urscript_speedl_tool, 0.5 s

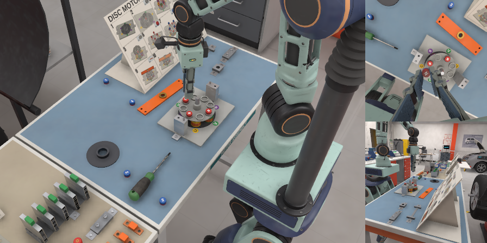R 25 868 907, 0 100 -1, -18 1 98, 18. Base. Camera 1039, 1 75 67, 100 -1 0

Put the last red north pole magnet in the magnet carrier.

speedl(in_tool([-0.131, 0.135, 0.129, 0.00, 0.01, 0.25]), a=5)
rq_move(235)
set_base([0.000, 0.000, 0.000])
